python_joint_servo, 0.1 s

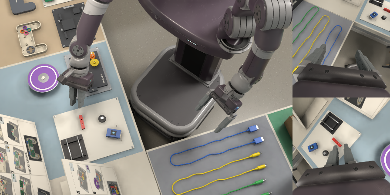R joints -1 15 63 64 66 17 106, 574 -124 73, 51 27 -82, 28 -95 -14, 21. L joints 43 2 42 134 122 41 -3, 342 285 105, 66 -14 -74, -28 -96 -7, 94. Torso joints 691. Base. Camera 938 395 1521, -34 -21 -92, -61 79 4
right.servo_j([-0.012, 0.254, 1.093, 1.113, 1.144, 0.294, 1.855])
right.gripper.move(0.021)
left.servo_j([0.755, 0.028, 0.726, 2.342, 2.132, 0.710, -0.045])
left.gripper.move(0.094)
torso.move(0.691)
base.move(0.000, 0.000, 0.000)

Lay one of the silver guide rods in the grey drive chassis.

right.servo_j([0.004, 0.339, 1.068, 0.999, 1.105, 0.402, 1.756])
